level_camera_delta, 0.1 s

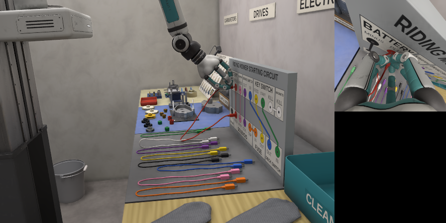R 233 203 1150, 70 71 -1, -23 22 -95, 5, tips 0 -9 142, 8 -3 142, 5 7 142, -4 13 144, -11 -8 144. Base. Camera 416, -2 25 97, 100 6 0

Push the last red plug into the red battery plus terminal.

R504500500500500500497t500511493i482506486m488484485r511477482l522513482
